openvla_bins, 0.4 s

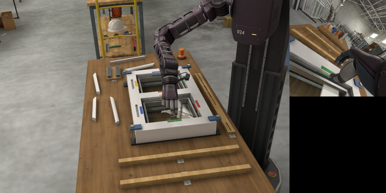R 119 66 1275, 3 96 27, -5 27 -96, 33, tips 13 17 104, 20 62 105, 5 62 105, -8 34 55, -18 33 50. Base. Camera 1675, -5 -85 -52

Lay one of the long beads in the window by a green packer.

119 100 156 144 164 145 86 128 130 128 128 125 128 128 126 128 127 128 128 127 128 128 128 128 128
